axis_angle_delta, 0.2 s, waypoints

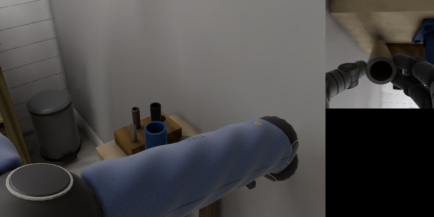R 749 -328 841, -10 86 -50, -99 -11 0, 34, tips 0 -29 176, 15 28 177, -15 27 178. Camera 396 -968 1459, 28 78 -56, 94 -35 -3

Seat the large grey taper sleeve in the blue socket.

position: -0.2 1.8 2.0; rotation: -1.00 -0.06 0.06 9.0; gripper: 1.9; thumb: 0.0 2.3 -0.9; index: 0.0 -1.8 -0.6; middle: 0.0 -1.9 -0.6
